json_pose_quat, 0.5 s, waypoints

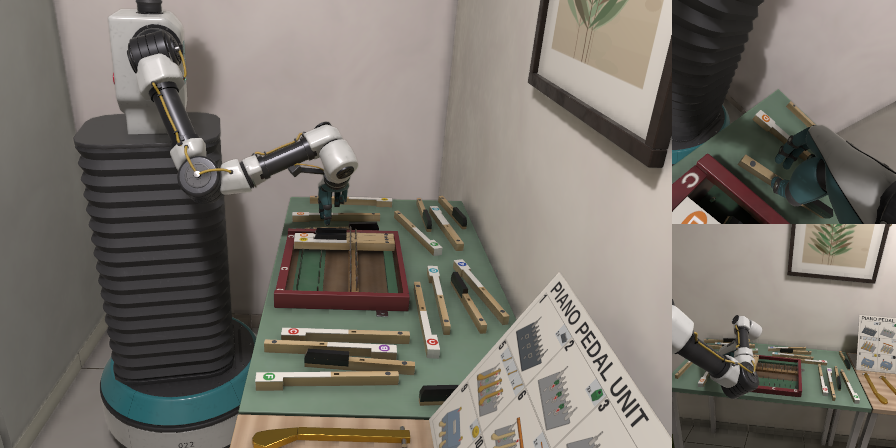R 420 -312 51, 0 4 -100, 7 100 4, 17, tips 15 31 125, 24 63 125, 7 63 125, -10 40 66, -21 40 59. Base. Camera 176 -1667 665, 18 89 -42, 98 -19 2
{"arm": {"position": [0.420, -0.312, 0.051], "rotation": [0.000, 0.037, 0.999, 0.020], "gripper": 0.017, "thumb": [0.015, 0.031, 0.125], "index": [0.024, 0.063, 0.125], "middle": [0.007, 0.063, 0.125], "ring": [-0.010, 0.040, 0.066], "little": [-0.021, 0.040, 0.059]}, "base": [0.000, 0.000, 0.000]}

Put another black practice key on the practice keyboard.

{"arm": {"position": [0.422, -0.312, 0.036], "gripper": 0.019, "thumb": [0.015, 0.030, 0.125], "middle": [0.007, 0.064, 0.125], "little": [-0.022, 0.040, 0.059]}}
